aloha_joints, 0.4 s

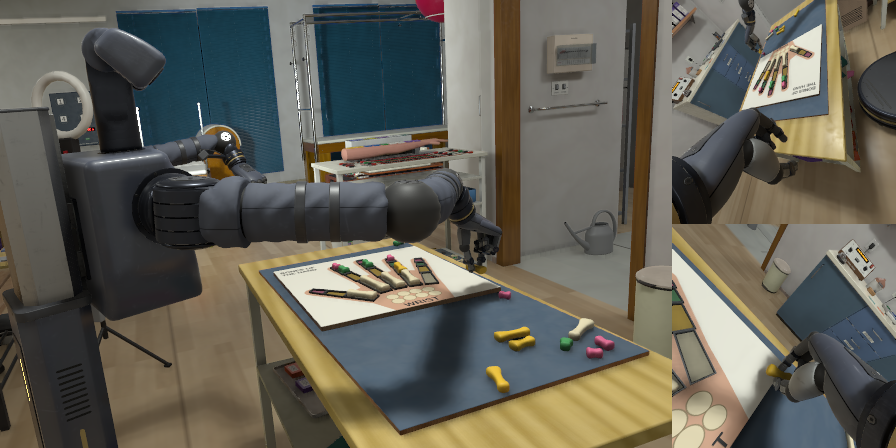R joints 85 45 -89 80 61 -59 47, 686 -280 78, 0 0 -100, 100 -7 0, 3, tips 15 34 124, 16 59 125, 6 44 65, -10 41 58, -21 40 52. L joints 97 70 -91 76 126 -82 -70, 520 410 163, 0 0 -100, -24 97 0, 20, tips 15 -23 125, 15 -71 126, 7 -44 74, -10 -41 66, -21 -39 60. Torso joints 551. Base. Camera -249 -1002 463, 59 77 -23, 78 -62 -8
[1.696, 1.224, -1.597, 1.334, 2.193, -1.439, -1.226, 0.21, 0.015, -0.023, 0.125, 0.015, -0.071, 0.126, 0.007, -0.044, 0.074, -0.010, -0.041, 0.066, -0.021, -0.039, 0.060, 1.489, 0.793, -1.557, 1.394, 1.071, -1.035, 0.814, 0.03, 0.015, 0.034, 0.124, 0.016, 0.059, 0.125, 0.006, 0.044, 0.065, -0.010, 0.041, 0.058, -0.021, 0.040, 0.052, 0.551, 0.000, 0.000, 0.000]

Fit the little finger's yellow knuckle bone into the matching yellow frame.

[1.707, 1.222, -1.593, 1.331, 2.193, -1.452, -1.218, 0.20, 0.015, -0.022, 0.125, 0.014, -0.072, 0.126, 0.007, -0.043, 0.073, -0.010, -0.040, 0.065, -0.021, -0.039, 0.060, 1.518, 0.444, -1.585, 1.265, 0.908, -1.341, 1.345, 0.00, 0.016, 0.045, 0.121, 0.017, 0.049, 0.122, 0.006, 0.045, 0.063, -0.011, 0.042, 0.056, -0.021, 0.041, 0.051, 0.544, 0.000, 0.000, 0.000]
